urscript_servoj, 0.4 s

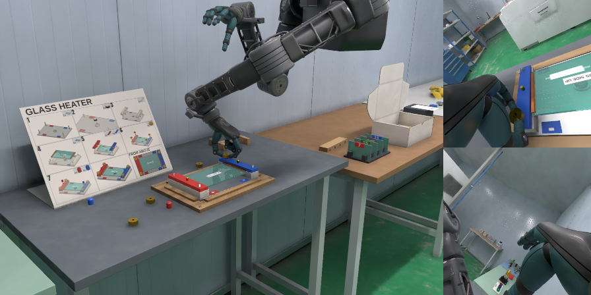R joints 10 6 -27 141 28 -64 -6, 419 41 449, 46 54 -70, 44 55 71, 96, tips 15 -12 123, 21 106 124, 4 106 125, -13 107 122. L joints 63 9 -103 68 88 -98 -151, 401 65 48, 0 1 -100, 82 -57 -1, 9, tips 18 -30 107, 18 -63 108, 6 -45 62, -10 -43 56. Torso joints 527. Base. Camera 746 1420 546, -22 -92 -31, -97 24 0
servoj([0.1751, 0.1090, -0.4766, 2.4654, 0.4841, -1.1187, -0.1035]) # right
rq_move(0) # right
set_thumb([0.015, -0.012, 0.123]) # right
set_index([0.021, 0.106, 0.124]) # right
set_middle([0.004, 0.106, 0.125]) # right
set_ring([-0.013, 0.107, 0.122]) # right
servoj([1.1020, 0.1577, -1.7970, 1.1911, 1.5409, -1.7137, -2.6344]) # left
rq_move(230) # left
set_thumb([0.018, -0.030, 0.107]) # left
set_index([0.018, -0.063, 0.108]) # left
set_middle([0.006, -0.045, 0.062]) # left
set_ring([-0.010, -0.043, 0.056]) # left
set_torso([0.527])
set_base([0.000, 0.000, 0.0000])

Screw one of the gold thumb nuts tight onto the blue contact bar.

servoj([0.1785, 0.1064, -0.4778, 2.4653, 0.4823, -1.1217, -0.1014]) # right
servoj([1.0766, 0.2185, -1.7259, 1.1850, 1.6305, -1.6462, -2.4306]) # left
rq_move(226) # left
set_thumb([0.019, -0.028, 0.107]) # left
set_index([0.018, -0.065, 0.109]) # left
set_middle([0.007, -0.045, 0.062]) # left
set_ring([-0.010, -0.042, 0.056]) # left
set_torso([0.526])
